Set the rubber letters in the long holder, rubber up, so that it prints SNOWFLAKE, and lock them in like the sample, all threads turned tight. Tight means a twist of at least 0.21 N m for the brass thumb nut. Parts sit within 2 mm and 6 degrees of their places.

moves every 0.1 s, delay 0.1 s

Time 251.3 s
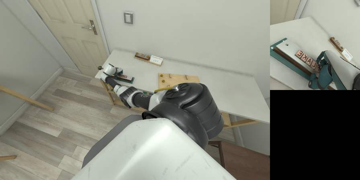C559 R463672391506600498527501596023t517521606i517573608m507545563r490543556l478542551e498612302 E457558

R500485499
R500490499
hold
hold
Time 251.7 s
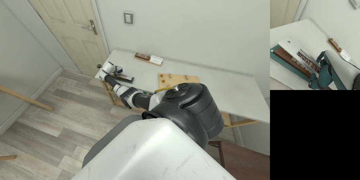C559 R463668391506600498527501596023t516521606i517573608m507545563r490543556l478542551e498613301 E457558

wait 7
R499498499499499495500
R499498499498499491500
R499498499498499489500
R499499498498500491500
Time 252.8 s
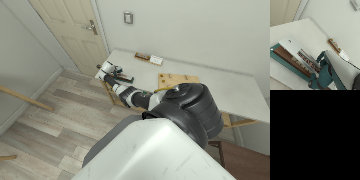C559 R463668391512599496527500596023t516521606i517573608m507545563r490543556l478542551e496611303 E457558

R500498498499500494500
R500497499
hold
hold
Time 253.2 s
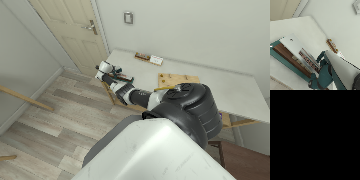C559 R463668391520598495527500596023t516521606i517573608m507545563r490543556l478542551e493608304 E457558

hold
hold
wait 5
R500498499501501502500
R500498499501501503500
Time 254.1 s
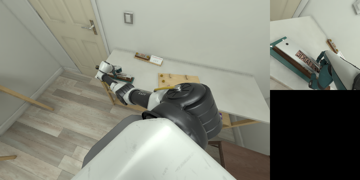C559 R463668391520598495527500596023t516521606i517573608m507545563r490543556l478542551e493608304 E457558

R501498499501501504500
R501499498501501504500
R500498498501501504500
R500499499501501503500
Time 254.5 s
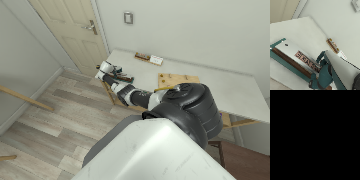C559 R463668391515599496528500596023t516521606i517573608m507545563r490543556l478542551e495609304 E457558

R500501499
R500504499
R500504498
R499504499
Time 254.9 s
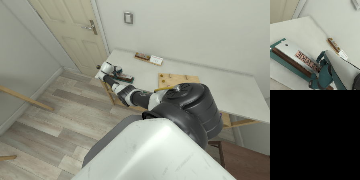C559 R463669391513599496529500596023t516521606i517573608m507545563r490543556l478542551e495610303 E457558

R500505498i503483492
R500497499
R500493499
hold
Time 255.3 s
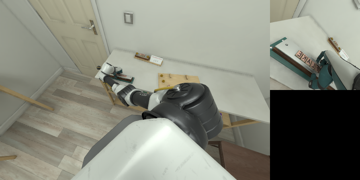C559 R463670391513599496529500596023t516521606i517573607m507545563r490543556l478542551e495610303 E457558

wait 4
R500498499
hold
hold
R500498498
hold
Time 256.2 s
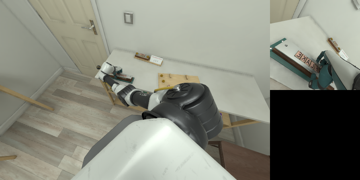C559 R463670391513599496529500596023t516521606i517573607m507545563r490543556l478542551e495610303 E457558

R501498498
hold
R501499499
R500499500
R499498500t502517495i502483493
R499498499
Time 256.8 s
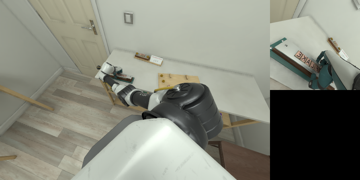C559 R463670391513599496529500596023t516521606i517573607m507545563r490543556l478542551e495610304 E457558

R499498498
R500498498
hold
hold
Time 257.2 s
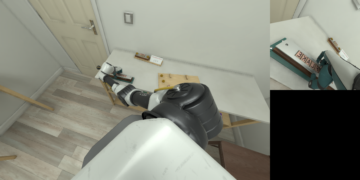C559 R463670391513599496529500596023t517520606i517573607m507545563r490543556l478542551e495610303 E457558

hold
R501500499
R501502499
R500503499
R500503499
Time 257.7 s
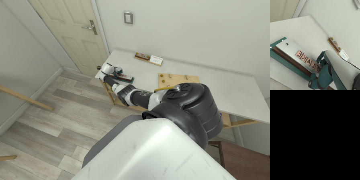C559 R463671391513599496529500596023t517520606i517573607m507545563r490543556l478542551e495610304 E457558

R500503499
R500503499
R500502499
R500497499
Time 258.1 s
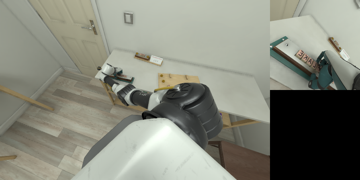C559 R463673392513599497529500596023t517520606i517573607m507545563r490543556l478542551e495609304 E457558

hold
R500497499
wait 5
R500498499500500499500
R500498498
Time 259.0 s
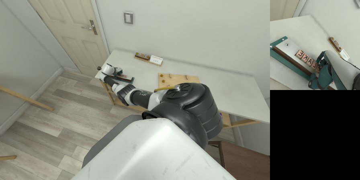C559 R463673391513599496529500596023t517520606i517573607m507545563r490543556l478542551e495609304 E457558

R499498497
R500498497
R501498498
R502498499
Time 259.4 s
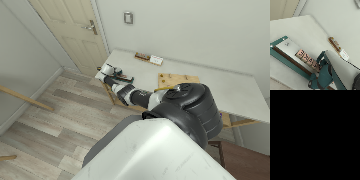C559 R463673391514599496529500596023t517520606i517573607m507545563r490543556l478542551e495609304 E457558

R501499500
R500499500
R498498500
R498498499
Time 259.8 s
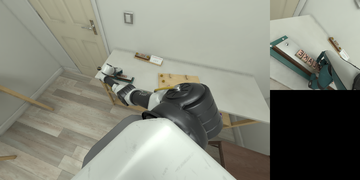C559 R463673391514599496529500596023t517520606i517573607m507545563r490543556l478542551e495609304 E457558

R498499498
R500499498
hold
R501498498
hold
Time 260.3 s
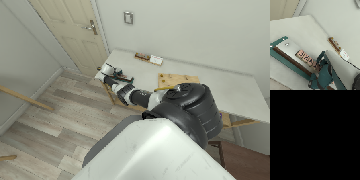C559 R463673391514599496529500596023t517520606i517573607m507545563r490543556l478542551e494609304 E457558

hold
hold
R500500499
R500502499
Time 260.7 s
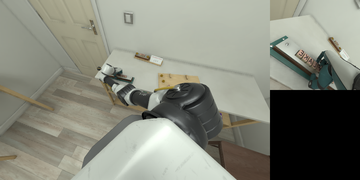C559 R463673391514599496529500596023t517520606i517573607m507545563r490543556l478542551e495609304 E457558

R500504498
R500498498
hold
R500498499
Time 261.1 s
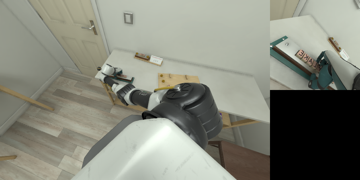C559 R463673392514599497529499596023t517520606i517573607m507545563r490543556l478542551e494609305 E457558

hold
hold
hold
R500492499
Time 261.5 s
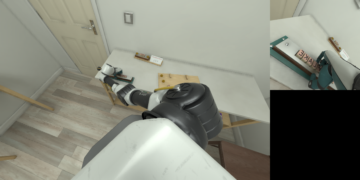C559 R463673391514599496529500596023t517520606i517573607m507545563r490543556l478542551e495609304 E457558

R500486499
R500482499
R500484498
R500489498
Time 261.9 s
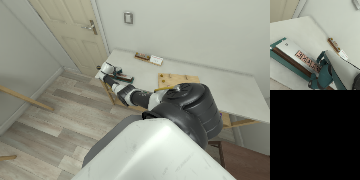C559 R463670391514599496529500596023t517520606i517573607m507545563r490543556l478542551e495610303 E457558

hold
hold
hold
hold
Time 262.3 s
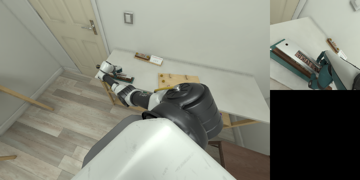C559 R463667391514599496529500596023t517520606i517573607m507545563r490543556l478542551e495610303 E457558

hold
hold
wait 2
R500498499500500501500
R500498499500500502500
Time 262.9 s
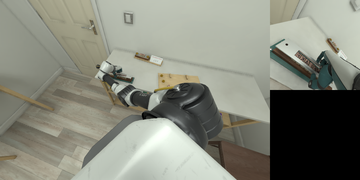C559 R463667391514599496529500596023t517520606i517573607m507545563r490543556l478542551e495610303 E457558

R501499499501500503500
R501499499501500503500
R501499499501500503500
R500500499
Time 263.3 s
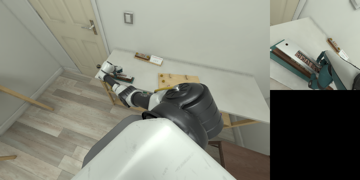C559 R463668391510599497529500596023t517520606i517573607m507545563r490543556l478542551e497611303 E457558

R500503498
R499504498
R499503499
R500503499
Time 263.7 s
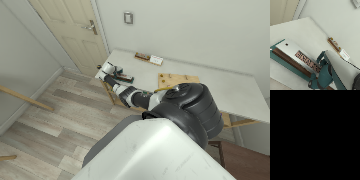C559 R463670391509600497529500596023t517520606i517573607m507545563r490543556l478542551e497611302 E457558

R500503499
R500503499
R500503499500500500500
R500503498
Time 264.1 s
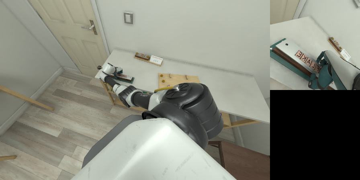C559 R463672391509600497529500596023t517520606i517573607m507545563r490543556l478542551e497611303 E457558

R500503499
R500503499
R500504499
R500498498t501517495i503484495
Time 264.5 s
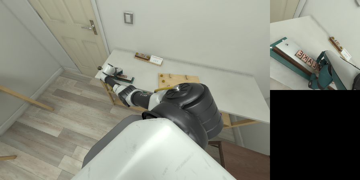C559 R463673392509600497529500596023t517520606i517572607m507545563r490543556l478542551e496611303 E457558

R500497498
hold
hold
hold
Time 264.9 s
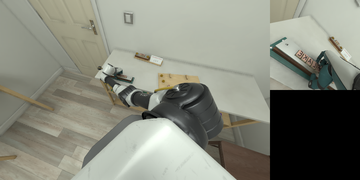C559 R463673391509600497529500596023t517520606i517573607m507545563r490543556l478542551e496611303 E457558

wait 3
R500498499500499500500
hold
R500498498
hold
hold
R501498499
hold
R500499500
R499498500
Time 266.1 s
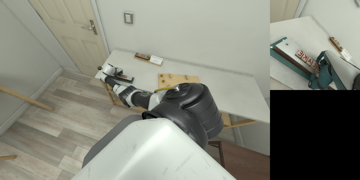C559 R463673391509600497528501596023t517520606i517573607m507545563r490543556l478542551e497611303 E457558

R499498499
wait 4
R500499499
R500502499
R500504499
R500498499
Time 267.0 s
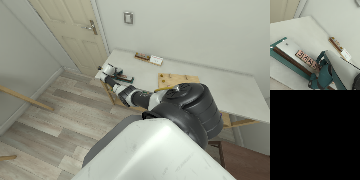C559 R463673391509600497528500596023t517520606i517573607m507545563r490543556l478542551e496611303 E457558

R500497498
hold
hold
hold
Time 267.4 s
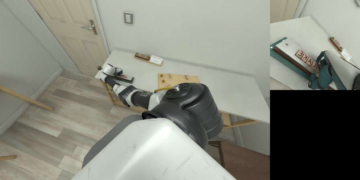C559 R463673391509600497528500596023t517520606i517573607m507545563r490543556l478542551e497611303 E457558

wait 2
R501498499500500499500
R501498500
R501498499
R500498497
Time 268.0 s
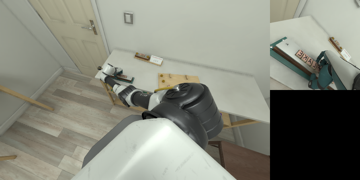C559 R463673391510599497528500596023t517520606i517573607m507545563r490543556l478542551e496611303 E457558

hold
R501498498
hold
R501499500
R500499500
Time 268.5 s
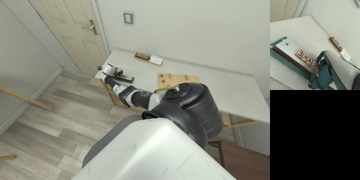C559 R463673391510599497528500596023t517520606i517573608m507545563r490543556l478542551e497611303 E457558

R499498500
R498498499
hold
hold
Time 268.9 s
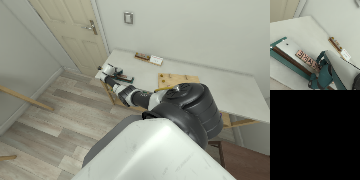C559 R463673391510599497528500596023t517520606i517573608m507545563r490543556l478542551e496611303 E457558

R501498499
hold
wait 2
R500500499
R500502498
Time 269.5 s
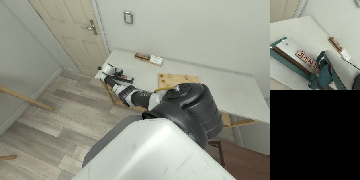C559 R463673391510599497528500596023t517520606i517573608m507545563r490543556l478542551e496611303 E457558

R500498499
hold
hold
hold
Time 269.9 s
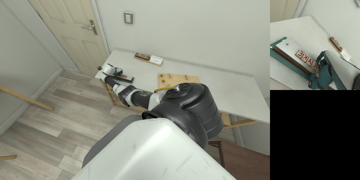C559 R463673391510599497528500596023t517520606i517573607m507545563r490543556l478542551e496611303 E457558

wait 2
R500497498
R500492498
R500486498
R500483499
R500485499
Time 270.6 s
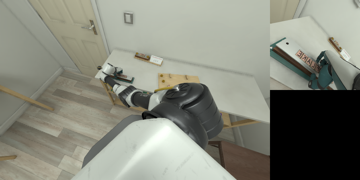C559 R463671391510599497528500596023t517520606i517573608m507545563r490543556l478542551e497611303 E457558

hold
R500495499
hold
hold
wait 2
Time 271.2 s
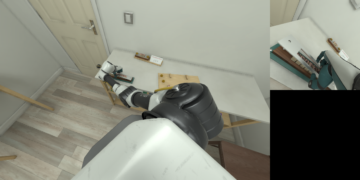C559 R463667391510599497528500596023t517520606i517573608m507545563r490543556l478542551e497612302 E457558

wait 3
R500499499499500499500
R500500499499500498500
R499502499499500497500
R499503498499500496500
R499503498499499496500
